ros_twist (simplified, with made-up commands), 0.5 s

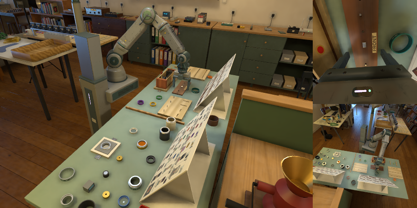R 253 -460 21, 0 1 -100, 20 -98 -1, 96. Base. Camera -871 -1046 680, 68 49 -54, 59 -81 2

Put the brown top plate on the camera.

twist: {linear: {x: 0.000, y: 0.000, z: -0.015}, angular: {x: -0.01, y: 0.00, z: 0.00}}
gripper: {position: 0.096}
cmd_vel: {linear: {x: 0.000, y: 0.000}, angular: {z: 0.000}}
